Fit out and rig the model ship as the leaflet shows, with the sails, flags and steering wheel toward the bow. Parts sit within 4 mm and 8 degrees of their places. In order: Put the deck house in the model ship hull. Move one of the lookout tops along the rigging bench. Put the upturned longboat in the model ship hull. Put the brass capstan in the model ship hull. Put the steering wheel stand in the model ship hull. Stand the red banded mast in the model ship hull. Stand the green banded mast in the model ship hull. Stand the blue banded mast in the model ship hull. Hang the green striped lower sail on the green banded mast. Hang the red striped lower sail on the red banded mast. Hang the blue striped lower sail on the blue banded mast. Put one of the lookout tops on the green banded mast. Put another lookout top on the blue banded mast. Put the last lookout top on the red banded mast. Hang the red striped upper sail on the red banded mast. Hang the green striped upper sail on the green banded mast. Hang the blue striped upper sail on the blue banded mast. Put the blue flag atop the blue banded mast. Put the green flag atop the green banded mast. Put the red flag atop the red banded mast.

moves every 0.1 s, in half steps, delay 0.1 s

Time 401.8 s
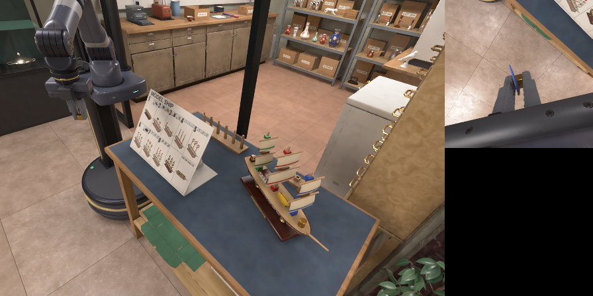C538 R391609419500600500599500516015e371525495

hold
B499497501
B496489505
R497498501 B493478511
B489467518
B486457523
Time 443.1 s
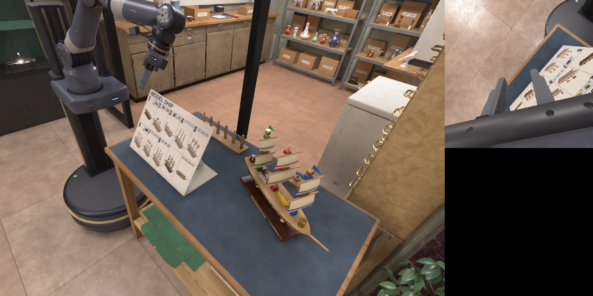C538 R438588445456588484481508598038e392528496

R582552591504514480500
R579564588504514480500
R576572583505514483500
R568580576505512483500
R566590571505512483500
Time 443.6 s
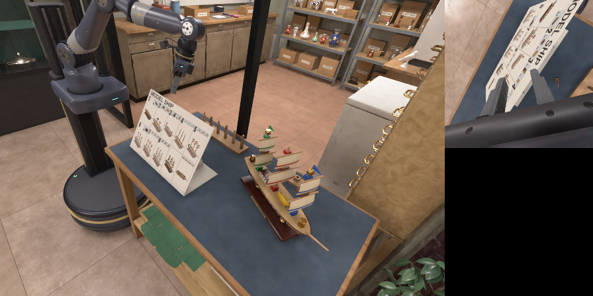C538 R460603469470595492496507600038e401534504

R557598564505510485500
R551608556504510489500
R542616547503508490500
R534620538503506490500
R526624531505504491500
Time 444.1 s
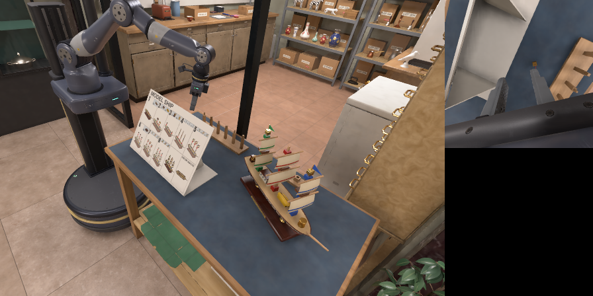C538 R476631486481598498506503600038e412545508

R519626525502504492500
R512620516
R505606510
R501580504501500498500
R499552502
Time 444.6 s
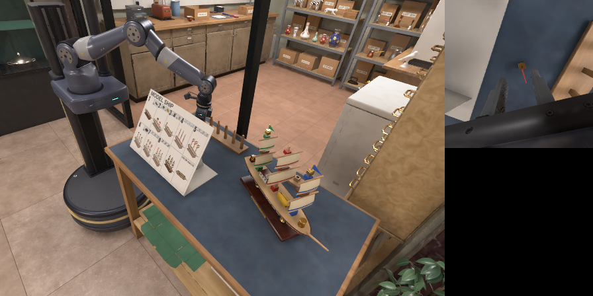C538 R482664492485599501509501600038e421563508

R498522499
hold
R498498499
R498498499
hold
hold
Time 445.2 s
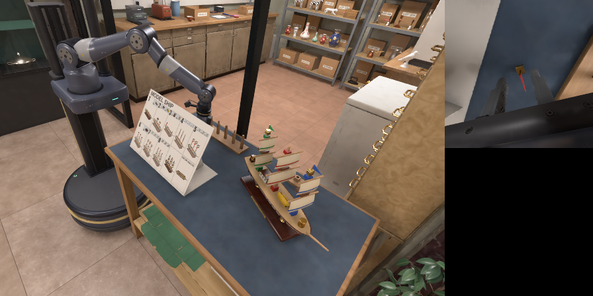C538 R482672492486599501509500600038e422568508

hold
R497496497
hold
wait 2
R496514505
R496532507503500499500
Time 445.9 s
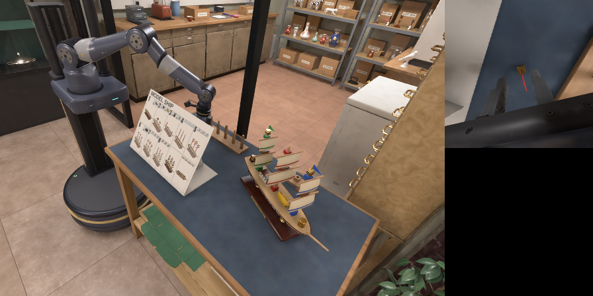C538 R482672492486599501509501600038e422567508

R494546505
R496548501
R497542501
R497528501
R497512501
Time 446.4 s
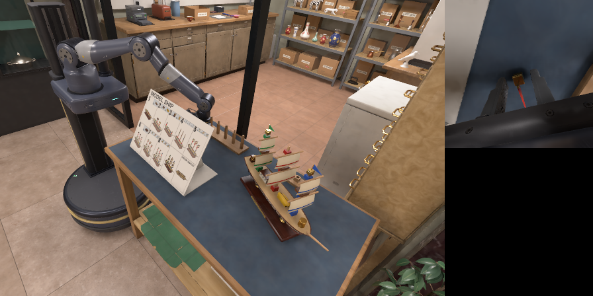C538 R481683493486599502509499600038e424575507

hold
R498498499
R498498499500500500463
hold
hold
hold
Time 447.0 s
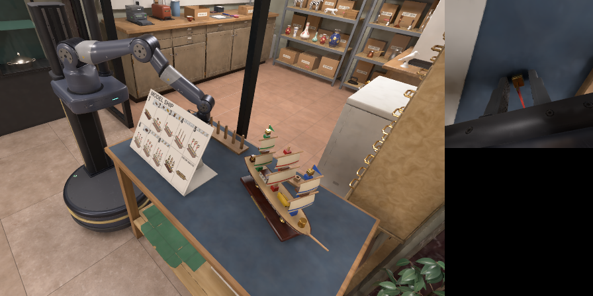C538 R482684493486599502509499600027e424576507

hold
hold
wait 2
R498478499
R498454499
R498424499
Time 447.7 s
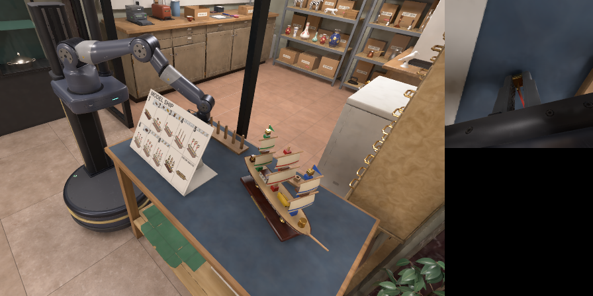C538 R482683493486599502509499600015e424575507

R498402499
R498382499
R496376499
R492372493
R483372488
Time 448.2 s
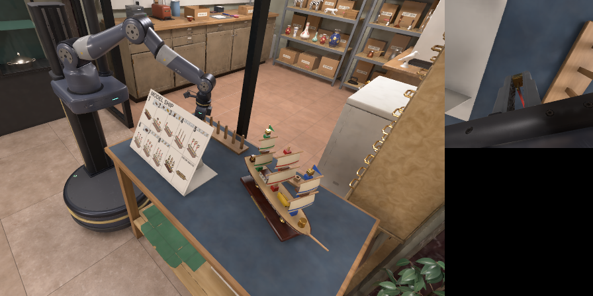C538 R481656493487599502509499600015e418557509

R467378479
R453384468
R440394458
R429406452
R419418445
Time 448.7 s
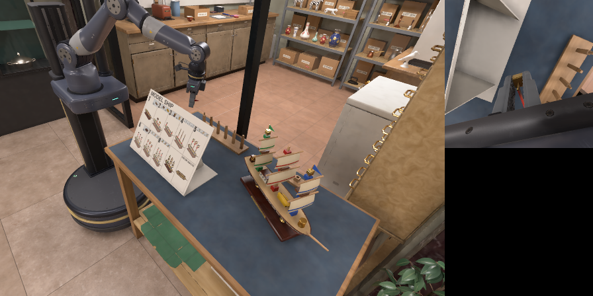C538 R472625486487599502509499600015e405536508

R412428441
R405438436
R402448433
R397458429
R397468429
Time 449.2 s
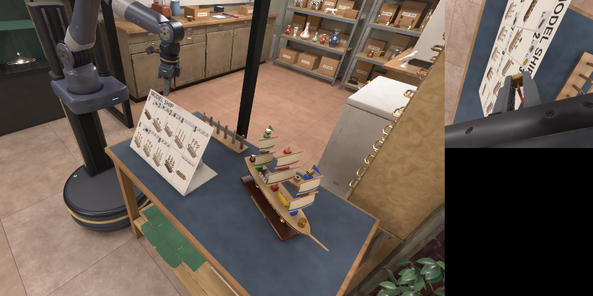C538 R448606469487599502509499600015e386521504

R397474429
R394480431
R391486428
R393490428
R393496428
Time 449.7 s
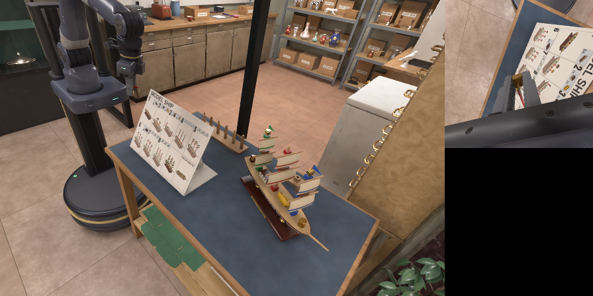C538 R419600450487599502509499600015e369513501

R393500428
R393506428
R397512429
R405518436
R417520444
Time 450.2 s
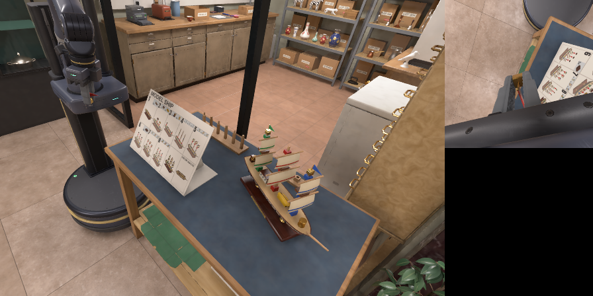C538 R391601431486599502509499600015e358512495

R441520460
R464520476
R484512491
hold
hold
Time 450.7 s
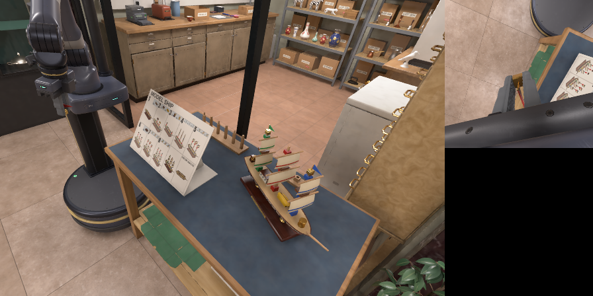C538 R377606421486599502509499600015e355514489

hold
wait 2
R501500503
hold
hold
R499500502
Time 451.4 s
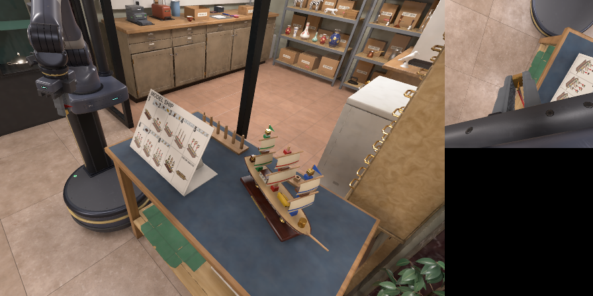C538 R377607421486599502509500600015e355514489

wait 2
B498497503
B493488512
B486474524
B480462535
B476454542
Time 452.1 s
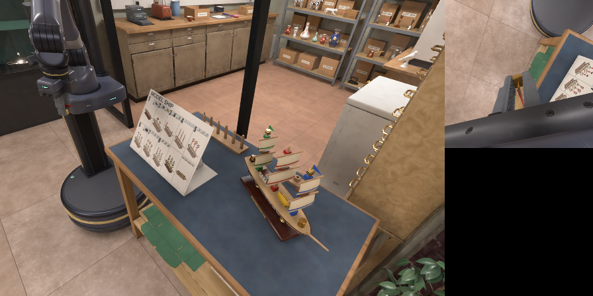C538 R377607422485599501505500600015e351514489

B474449547
B473448549
B475453545
B479460538
B485471528
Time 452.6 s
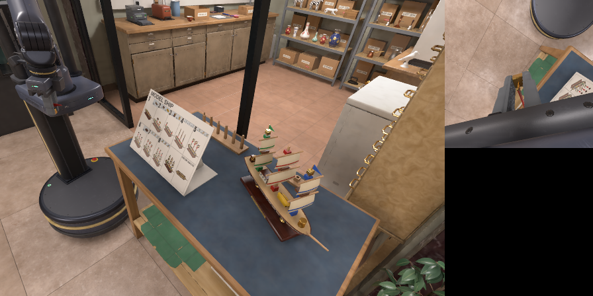C538 R367607421486599499488500599015e331514483

B491483516
B497493506
B502497503
B504493506
B506487510
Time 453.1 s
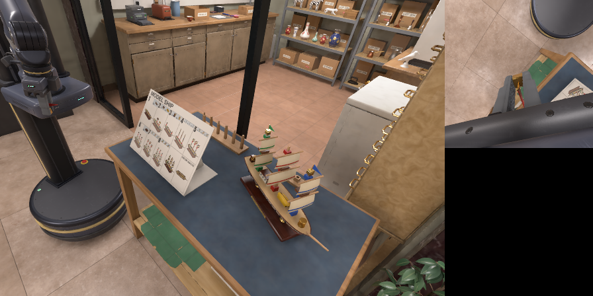C538 R365607421486599498482500598015e325514480

B508482514
B510479518
B512475521
B514470525
B516466528
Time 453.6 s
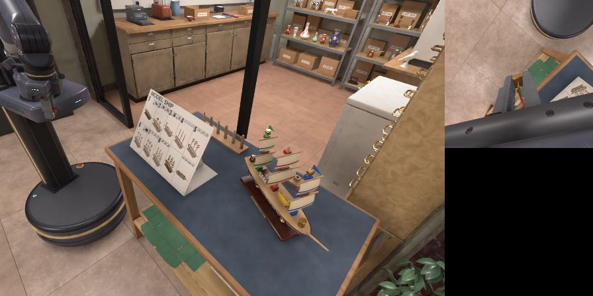C538 R370607415486599497477500597015e327514471

B518462531
B520459534
B522456537
B524452540
B525449543
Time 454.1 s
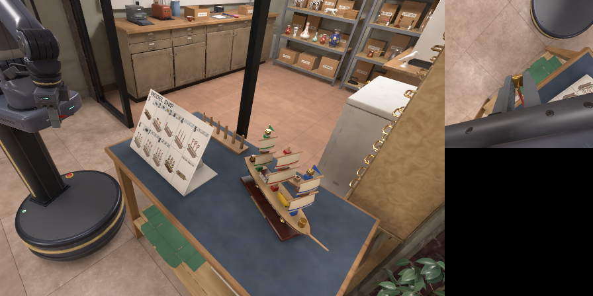C538 R382607402487599495465500594015e332514453

B526447545
B527445547
B529442548
B530440550
B532438552
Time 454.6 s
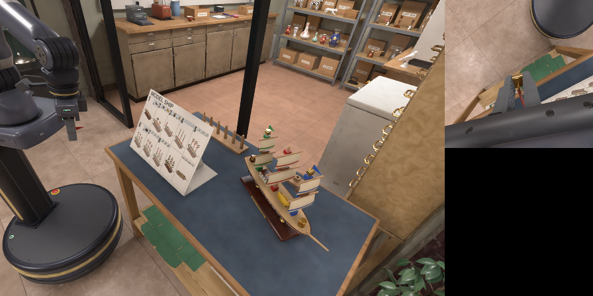C538 R401607388488599493449500586015e343514430

B532437554
B533435555
B534434556
B534434556
B533434556
